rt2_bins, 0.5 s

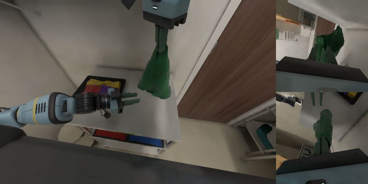R 494 -17 381, 12 -12 -99, 76 65 1, 2. L 434 60 166, 44 -87 -22, 89 45 1, 28. Base. Head 8 50. Camera 177 11 518, 64 9 -76, 15 -99 0

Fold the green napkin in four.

0 128 128 128 128 128 128 254 144 97 120 99 113 125 184 128 128 128 128 128
